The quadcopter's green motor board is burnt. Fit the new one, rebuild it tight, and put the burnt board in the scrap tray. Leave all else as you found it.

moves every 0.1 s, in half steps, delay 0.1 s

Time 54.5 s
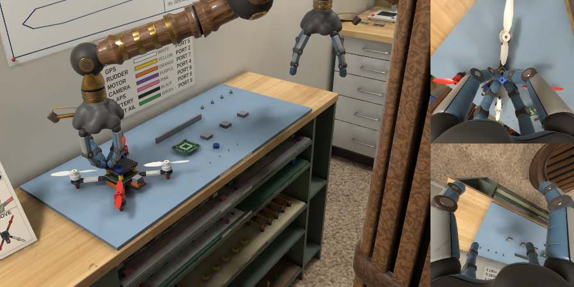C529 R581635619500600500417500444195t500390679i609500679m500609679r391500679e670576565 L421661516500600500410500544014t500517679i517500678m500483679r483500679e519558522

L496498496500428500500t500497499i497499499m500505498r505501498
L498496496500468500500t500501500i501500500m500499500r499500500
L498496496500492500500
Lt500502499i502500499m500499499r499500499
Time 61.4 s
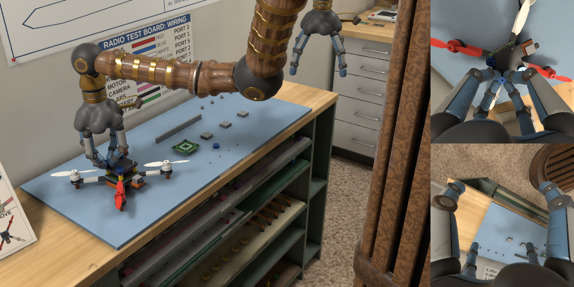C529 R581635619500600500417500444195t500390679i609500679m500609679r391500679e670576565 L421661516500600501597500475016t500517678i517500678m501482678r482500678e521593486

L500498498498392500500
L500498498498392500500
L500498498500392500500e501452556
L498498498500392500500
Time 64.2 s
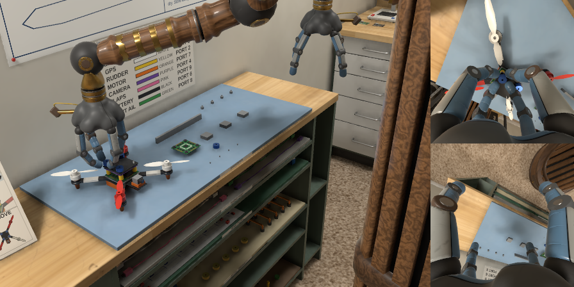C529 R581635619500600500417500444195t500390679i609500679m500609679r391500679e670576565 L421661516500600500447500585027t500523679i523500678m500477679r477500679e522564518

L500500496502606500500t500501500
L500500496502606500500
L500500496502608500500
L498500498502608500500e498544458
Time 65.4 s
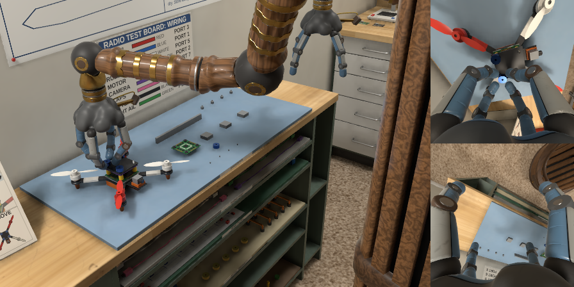C529 R581635619500600500417500444195t500390679i609500679m500609679r391500679e670576565 L421661516500600500594500467028t500524679i523500678m500477679r477500679e521593487

L500500496500608500500
L498500496500608500500e479520462
L498500498502606498500
L500500498502604498500
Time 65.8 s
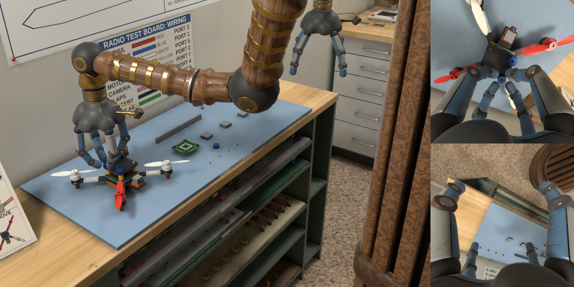C529 R581635619500600500417500444195t500390679i609500679m500609679r391500679e670576565 L421661516500600500549500413028t500524679i523500678m500477679r477500679e519597479

L500500496502602500500e484510472
L500500496502602500500
L500498498502602500500
L498500496502602500500
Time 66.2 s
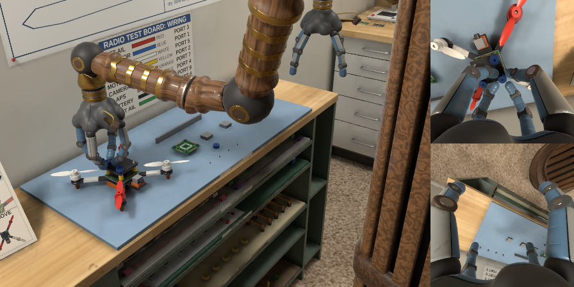C529 R581635619500600500417500444195t500390679i609500679m500609679r391500679e670576565 L421661516500600500473500404028t500524679i523500678m500477679r477500679e515600472

L498498498502602500500e487504485
L500500496500600500500
L500498498502598500500
L500500498502598500500
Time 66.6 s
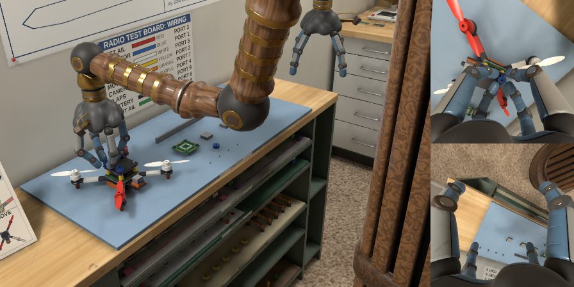C529 R581635619500600500417500444195t500390679i609500679m500609679r391500679e670576565 L421661516501600500409501459028t500524679i523500678m500477679r477500679e511602466

L500500496502598500500
L500500496502598500500e493500493
L500498498502586500500t500497500i497500500m500503500r504500500
L500498500500552502500t500496500m500504500r505500500
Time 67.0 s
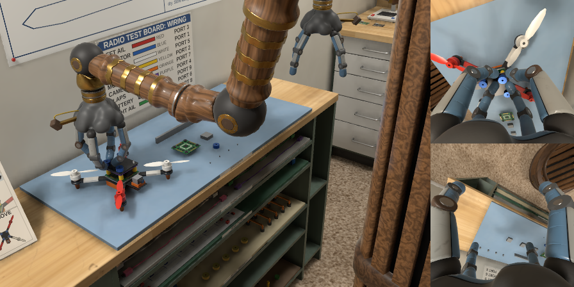C529 R581635619500600500417500444195t500390679i609500679m500609679r391500679e670576565 L421661516501600500402501522028t500524679i523500678m500477679r477500679e510602463

L498500496500520502500t500496500i496500500m500505500
Lt500496500i496500500m500505500r505500500
L500498496t500496500i496500500m500505500r502500500
Lt500496501i496500501m499500500r500500499
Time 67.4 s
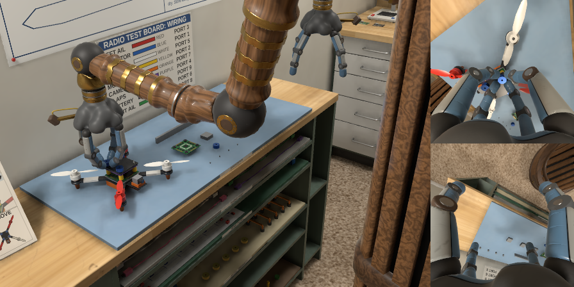C529 R581635619500600500417500444195t500390679i609500679m500609679r391500679e670576565 L421661516500600500407500537019t500519679i519500679m500481679r481500680e510603462

Lt500499499i498500499m500504498r504500498
Lt500496497i494500496m500508495r510500495
Lt500495496i493500495m500511495r511500495
L500500498500488500500m500509495
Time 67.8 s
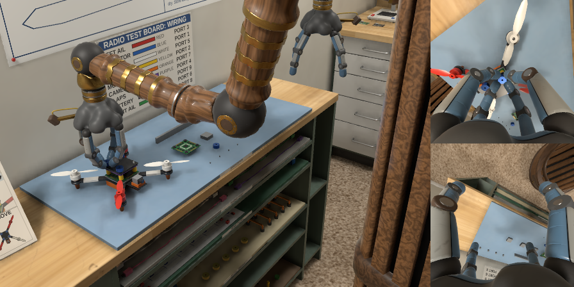C529 R581635619500600500417500444195t500390679i609500679m500609679r391500679e670576565 L421661516500600500407500537017t500518679i518500678m500482679r482500679e510603462

L500498498500450500500r509500496
L500498498500416500500
L500500498500404500500i493500496
L500500496500402498500t500494497i491500495m499511495r511500495e508492525
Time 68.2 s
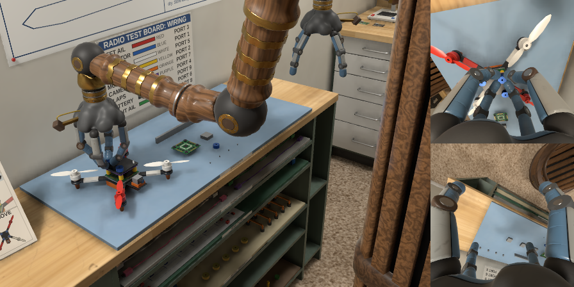C529 R581635619500600500417500444195t500390679i609500679m500609679r391500679e670576565 L421661516500600500401500485016t500518678i518500678m501482679r482500679e511602464

L500500496500400498500t500493496i489500494m499512494r512500494
L500500498500402500500
L500500496500400500500m499511494
L500498496498398500500e509490531
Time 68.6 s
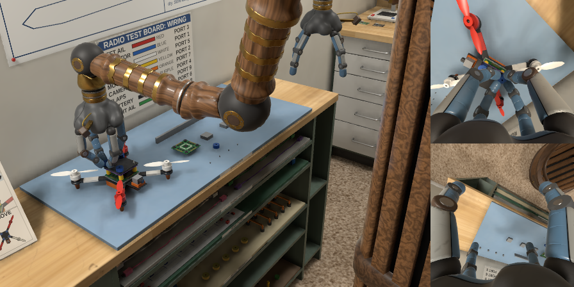C529 R581635619500600500417500444195t500390679i609500679m500609679r391500679e670576565 L421661516500600501431501427016t500518678i518500678m500482679r483500679e513601466

L500498498498398498500
L500500500500398498500
L500498498500396500500e513486537
L500498498498396500500
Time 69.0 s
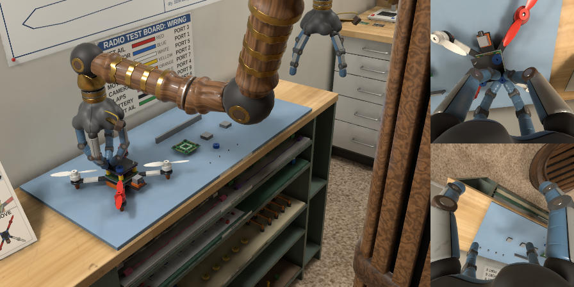C529 R581635619500600500417500444195t500390679i609500679m500609679r391500679e670576565 L421661516500600501503501400015t500518678i518500678m500483678r483501679e515600471

L502500498498396500500
L500498498500396500500e514478545
L500498498500394500500
L500498500500392498500
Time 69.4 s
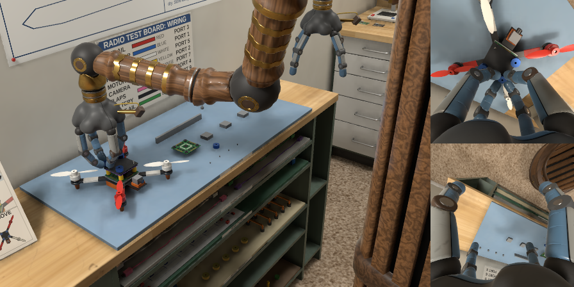C529 R581635619500600500417500444195t500390679i609500679m500609679r391500679e670576565 L421661516500600500580500440015t500518678i517500678m500483678r483501679e520595482

L500498500500392498500e511468555
L500498500500392500500
L500498498498392500500i490501495m501510495r512498494
L500498498498392500500e507456559
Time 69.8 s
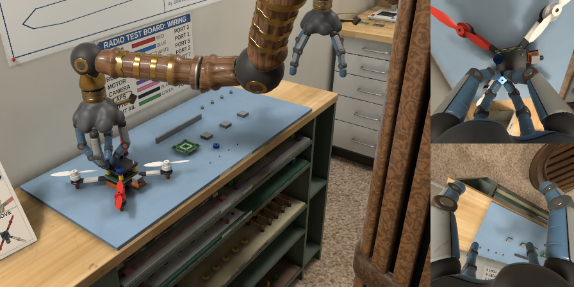C529 R581635619500600500417500444195t500390679i609500679m500609679r391500679e670576565 L421661516500600501598500518015t500518678i517499678m500483678r483501679e523589493

L500498498500392500500
L500498500500392500500
L498498500498392500500
L498498498498392500500e493448554
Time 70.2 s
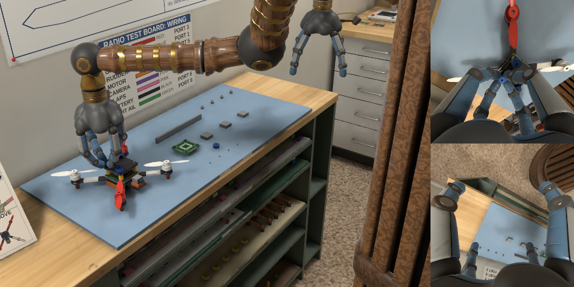C529 R581635619500600500417500444195t500390679i609500679m500609679r391500679e670576565 L421661516501600500553499585015t500517678i518500678m501482679r483500679e524579505

L498498498500392500500
L498498498500392500500
L498498498500392500500
L498498498498394500500
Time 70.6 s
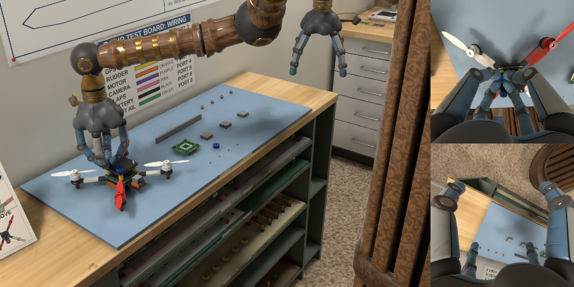C529 R581635619500600500417500444195t500390679i609500679m500609679r391500679e670576565 L421661516501600501474499597015t500517678i518500678m501482679r483500679e523568515

L498498498498396500500
L498498498498396500500e481448534
L498498496500396500500
L498498496500398500500
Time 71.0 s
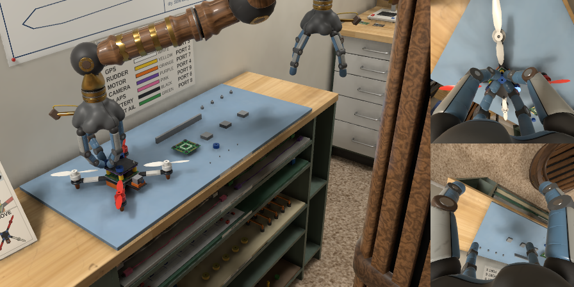C529 R581635619500600500417500444195t500390679i609500679m500609679r391500679e670576565 L421661516501600501413500549015t500518678i518500678m501483679r483500679e519557522

L498498496498404500500t500495498i491500496m499508496r508499496
L498498496498436500500t500498499i497500499m500503499r503500499
L498496496500474500500t500500499i501500500m500499500r499500500
L498498496500494500500t500501500i501500500m500498500r499500500
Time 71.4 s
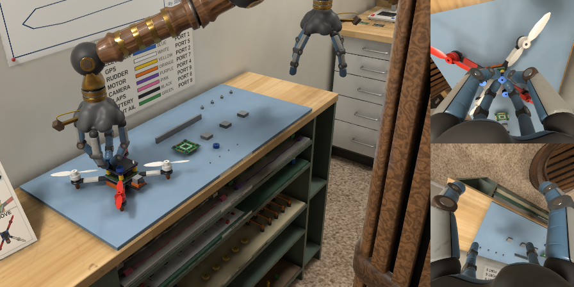C529 R581635619500600500417500444195t500390679i609500679m500609679r391500679e670576565 L421661516501600501400501503017t500519679i519500679m501482679r482500679e517551526

Lt500501499i502500499m500498499r498500499
Lt500502500i502500500m500497500
Lt500503500i503500500m500497500r497500500
hold
Lt500501500m500498500r497500500
L498498498t500501500m499498500
Lr498500500
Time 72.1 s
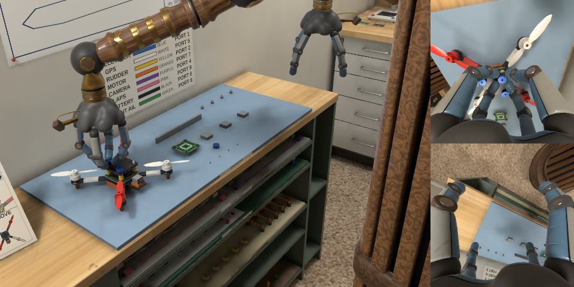C529 R581635619500600500417500444195t500390679i609500679m500609679r391500679e670576565 L421661516501600500400501502025t500522678i523500679m501478679r478500679e517551525

L498498496i501500500
hold
hold
hold
L500500498500544500500
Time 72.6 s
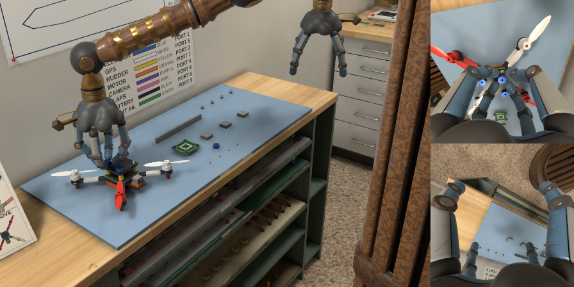C529 R581635619500600500417500444195t500390679i609500679m500609679r391500679e670576565 L421661516501600500400501502027t500523678i524500679m500477679r477500679e517551525

L500500498500586500500
L500500496502602500500e514542477
L500500496502604500500
L498500496502604500500
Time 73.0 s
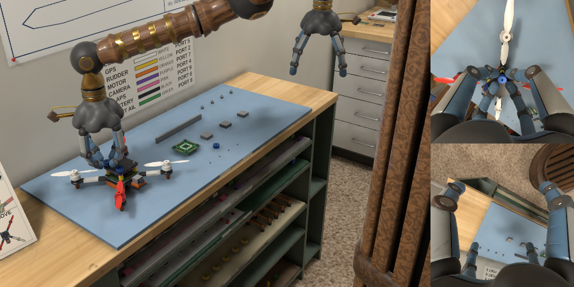C529 R581635619500600500417500444195t500390679i609500679m500609679r391500679e670576565 L421661516500600500426500568027t500523678i524500679m500477679r477500679e521560521

L500500498502602500500
L500500498502604500500
L498500498502606500500e506544462
L498502496502608500500
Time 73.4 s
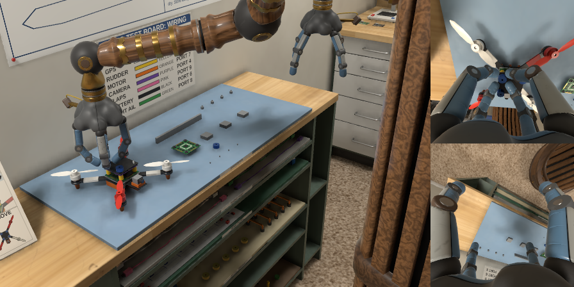C529 R581635619500600500417500444195t500390679i609500679m500609679r391500679e670576565 L421661516500600500487500599027t500523678i524500679m500477679r477500679e523568515

L500502496502608500500
L500500496502608500500
L498500498502608500500e494542455
L498500496502608500500
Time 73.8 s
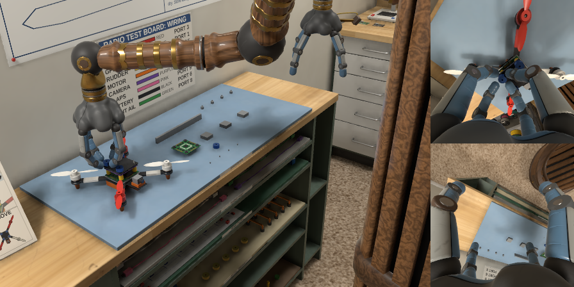C529 R581635619500600500417500444195t500390679i609500679m500609679r391500679e670576565 L421661516500600500572500570027t500523678i524500679m500477679r477500679e524581502

L500500496502608498500
L500500496502608498500
L498502496502606500500e484534452
L498500496502606500500
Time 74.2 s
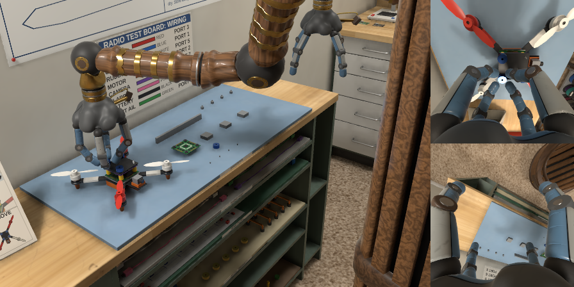C529 R581635619500600500417500444195t500390679i609500679m500609679r391500679e670576565 L421661516500600500600500505027t500523678i524500679m500477679r477500679e523589493

L500500498502608500500
L500500496502608500500e480522458
L498500496502608500500
L498498498502606500500
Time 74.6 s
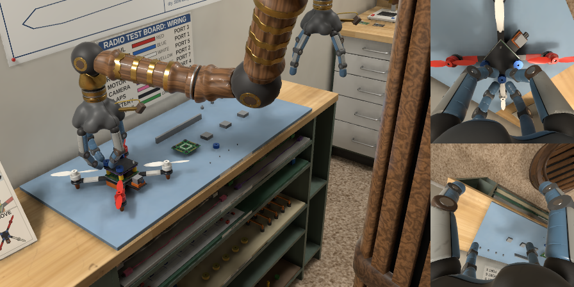C529 R581635619500600500417500444195t500390679i609500679m500609679r391500679e670576565 L421661516500600500571500430027t500523678i524500679m500477679r477500679e520595482

L498500496500604500500
L500500498500602500500e482510476
L500500496502602498500
L500498498502602500500
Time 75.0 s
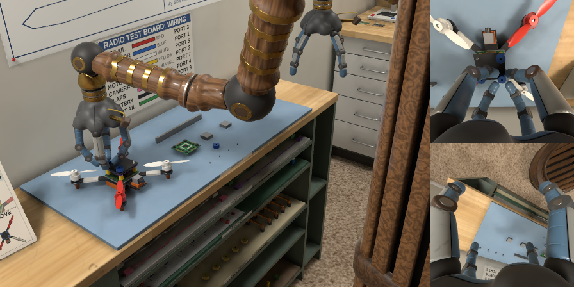C529 R581635619500600500417500444195t500390679i609500679m500609679r391500679e670576565 L421661516500600500500500400027t500523678i524500679m500477679r477500679e516599474

L498500496502604500500
L500500498502602500500e487504487
L500500496502600500500
L500498498502598500500
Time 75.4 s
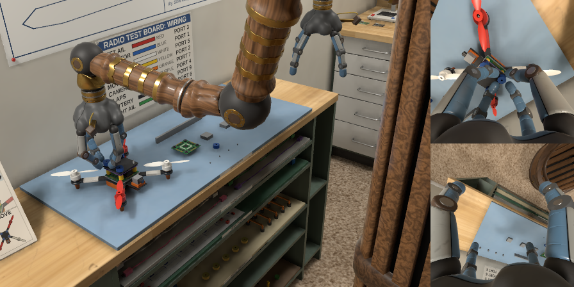C529 R581635619500600500417500444195t500390679i609500679m500609679r391500679e670576565 L421661516500600500429500429027t500523678i524500679m500477679r477500679e513601468

L498498496500598500500
L500500498500598500500
L500500498502598500500e493500491
L500498496502596500500t500499500i499500500m500501500r501500500
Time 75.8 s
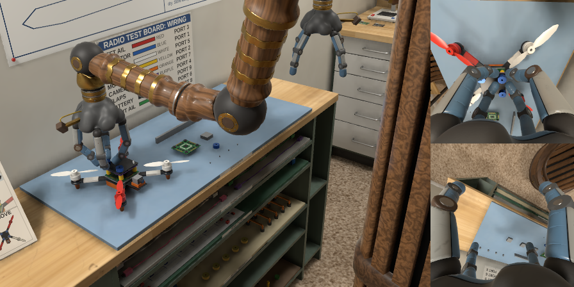C529 R581635619500600500417500444195t500390679i609500679m500609679r391500679e670576565 L421661516501600500400501497027t500523678i524500679m500477679r477500679e510602464

L500498498502566500500t500496500i496500500m500504500r505500500
L498500498502530500500
Lt500496500i495500500m500505500r505500500
L500498496t500496500i495500500m500505500r505500500
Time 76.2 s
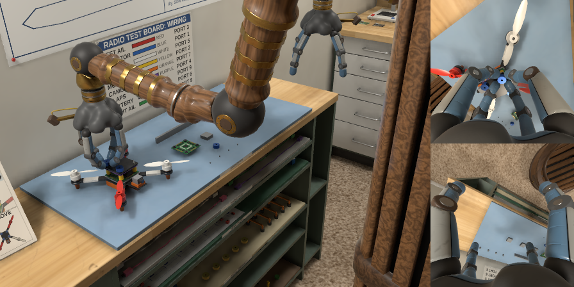C529 R581635619500600500417500444195t500390679i609500679m500609679r391500679e670576565 L421661516501600500407500537021t500520678i521500679m500480679r480500679e509602462

Lt500496500i495500500m500502500r505500500
L500500496500500500500t500498501i499500500m500499500r501500500
Lt500498498i495499497m500506497r506500496
Lt500495496i491499494m500511494r510499493
L500500498500498500500t500493495i488499493m500514493r513499492
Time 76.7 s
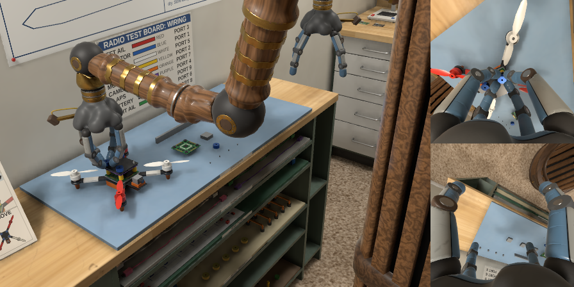C529 R581635619500600500417500444195t500390679i609500679m500609679r391500679e670576565 L421661516501600500407500537017t500517679i518500679m500481679r482500680e509602462

L500498498500466500500i489500494m500512494
L500498496500426500500r512499494
L500498496500406500500i489499494r512500494e508496521
L500498498500402500500
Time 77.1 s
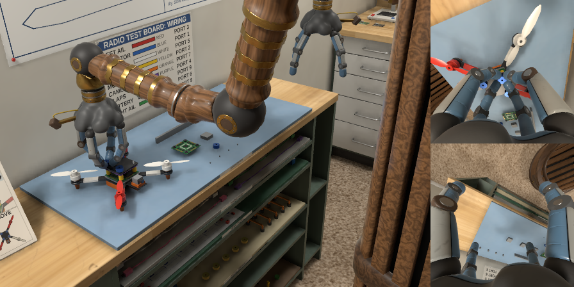C529 R581635619500600500417500444195t500390679i609500679m500609679r391500679e670576565 L421661516501600500401501511015t500517678i517501678m501483678r483500678e510602463

L502498498500400500500
L502498498498400500500
L502498498498402500500e508490527
L502498498500402500500
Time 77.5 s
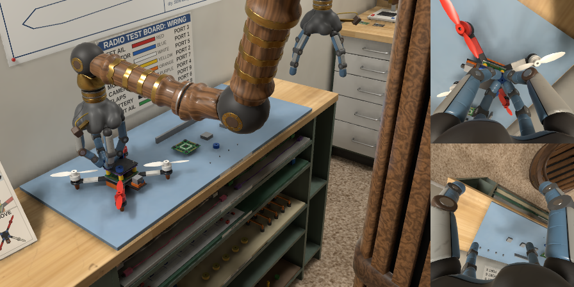C529 R581635619500600500417500444195t500390679i609500679m500609679r391500679e670576565 L421661516500600500427500432015t500517678i517501678m501483678r483500678e513601467

L502498498500400500500
L502498498500400498500e509488535
L502498498500398498500
L502498498500396500500i489497494m498511494r512501494
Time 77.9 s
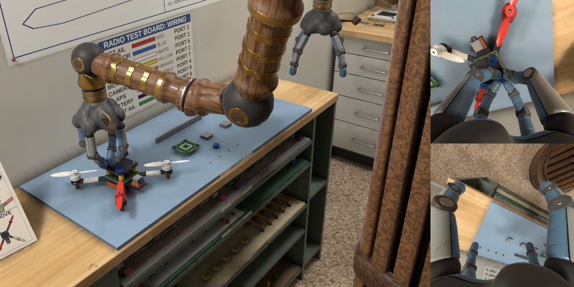C529 R581635619500600500417500444195t500390679i609500679m500609679r391500679e670576565 L421661516500600501494501400015t500517678i517501678m501483678r483500678e516600472

L500498498498396500500e512482541
L500498498498396498500
L500498500500394500500
L500498500500392500500e515474552
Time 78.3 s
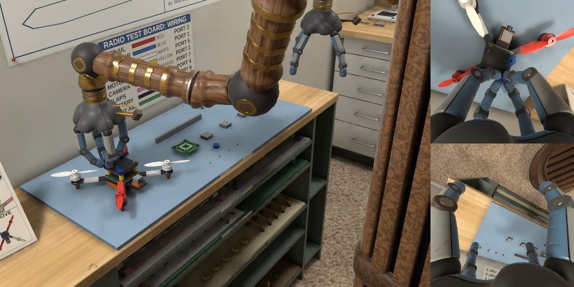C529 R581635619500600500417500444195t500390679i609500679m500609679r391500679e670576565 L422661516501600500559500419015t500517678i517501678m500483678r483500679e518597478

L500498500500390500500
L500498500498390500500
L500498500498392500500e509460559
L498498500500392500500
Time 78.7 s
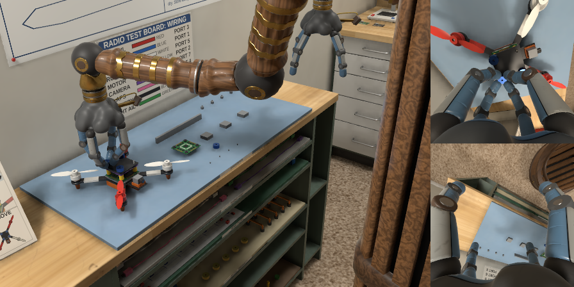C529 R581635619500600500417500444195t500390679i609500679m500609679r391500679e670576565 L422661516500600500599500490015t500517678i517501678m500483678r483501679e522592488

L498498500500392500500
L498498498500392500500
L498498498500390500500e498448560
L498498498500390500500
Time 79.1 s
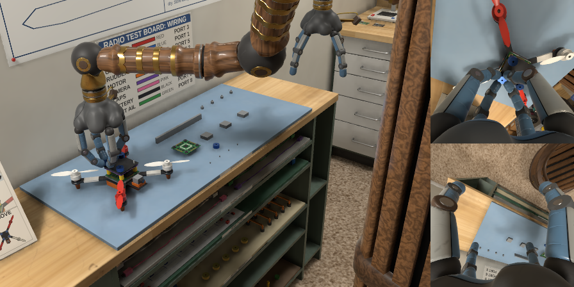C529 R581635619500600500417500444195t500390679i609500679m500609679r391500679e670576565 L422661516500600501575499566015t500517678i517500678m500483678r483501679e524583500

L498498498498392500500
L496498498498392500500
L496498498500392500500
L496498498500392500500i490499495
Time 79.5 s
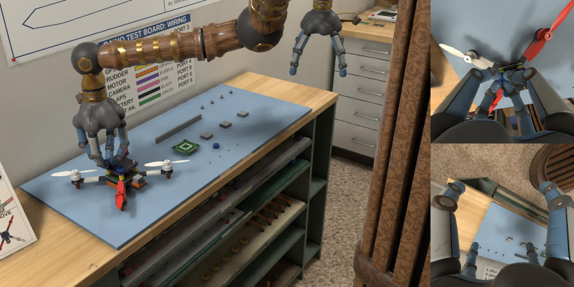C529 R581635619500600500417500444195t500390679i609500679m500609679r391500679e670576565 L422661517501600500502500600015t500517678i517500678m500483678r483501679e524572512

L496498496498394500500
L496498496498396500500
L496498496498396500500e479448532
L496498496498396500500
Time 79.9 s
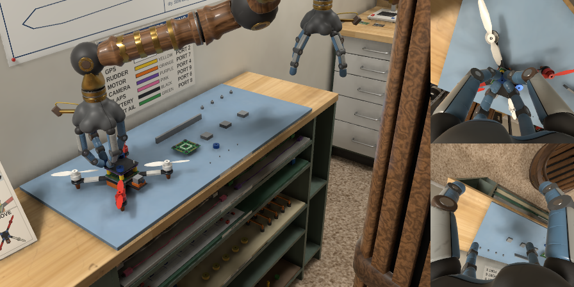C529 R581635619500600500417500444195t500390679i609500679m500609679r391500679e670576565 L422661517501600501429500570015t500517678i517501678m500483678r483501679e521561520

L498498496500398500500
L498496496500420502500
L498492496498462500500
L498486496498492500500
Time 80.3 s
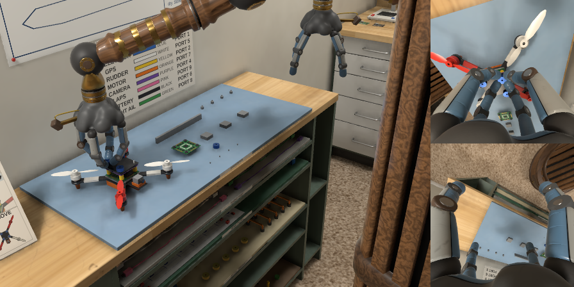C529 R581635619500600500417500444195t500390679i609500679m500609679r391500679e670576565 L421661516500600501400500503015t500517678i517500678m500483678r483501679e517551525

L498482496
L500482496
L500486498
L500492498
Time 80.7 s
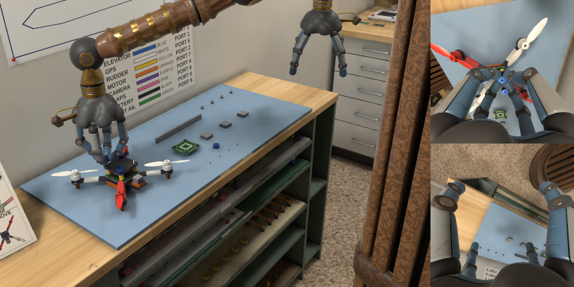C529 R581635619500600500417500444195t500390679i609500679m500609679r391500679e670576565 L421657516500600500400500502015t500517678i517500678m500483678r483501679e518550526

L500496498
hold
hold
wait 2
L500494498500508500500
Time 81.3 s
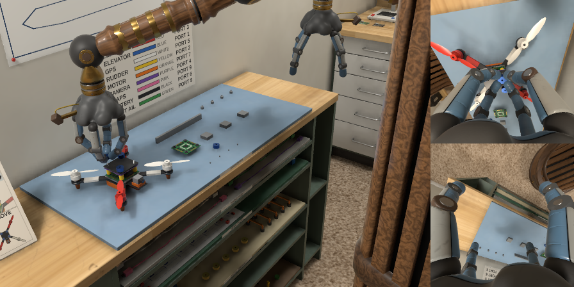C529 R581635619500600500417500444195t500390679i609500679m500609679r391500679e670576565 L421656516500600500400500502015t500517678i517500678m500483678r483501679e518550526

L504488500500518500500
L519490512500532500500t500493496i490500494
L536496523502548500500
L553500537502568500500i490500495m500510495r512500493e557518495
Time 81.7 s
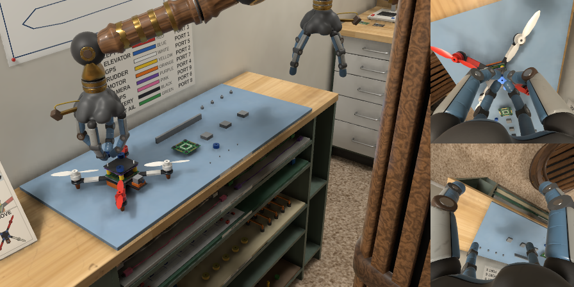C529 R581635619500600500417500444195t500390679i609500679m500609679r391500679e670576565 L424655519500600500402500521015t500517678i517501678m500483678r483501679e524551526

L566502544500586500500e569524488
L577504553500598500500
L583508558500604500500
L585512560500606500500
